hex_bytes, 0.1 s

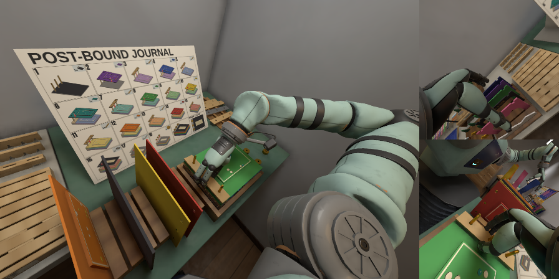R 73 329 198, -4 99 -14, -72 -13 -68, 23, tips 13 22 104, 18 58 106, 3 58 105. L -386 178 -73, 0 100 0, 68 0 -73, 81, tips 13 10 103, 18 -89 104, 3 -90 105. Base. Head -44 32. Camera 412, 16 69 71, 98 -22 0

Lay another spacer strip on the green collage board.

800800800800800800E6F80079483180583B8117FD82480F800800800800800800000800800800800800800800800800800800800800800
